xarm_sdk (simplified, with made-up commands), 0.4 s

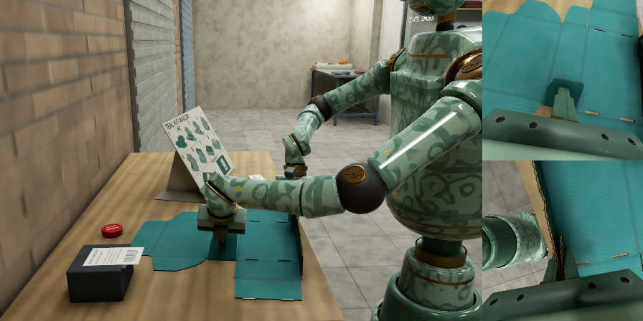R 389 -80 34, 2 27 -96, 100 -1 2, 8. L 578 94 46, 6 -57 -82, -100 0 -7, 0. Base. Camera 476 1043 525, 6 -96 -27, -100 -6 0
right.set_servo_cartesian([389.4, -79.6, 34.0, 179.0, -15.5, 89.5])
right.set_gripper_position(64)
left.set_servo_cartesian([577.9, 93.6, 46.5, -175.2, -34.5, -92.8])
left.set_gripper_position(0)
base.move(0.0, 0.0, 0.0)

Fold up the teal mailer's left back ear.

right.set_servo_cartesian([389.1, -79.5, 32.1, 179.2, -14.9, 89.8])
right.set_gripper_position(35)
left.set_servo_cartesian([554.4, 165.2, 56.2, -176.0, -31.2, -92.2])
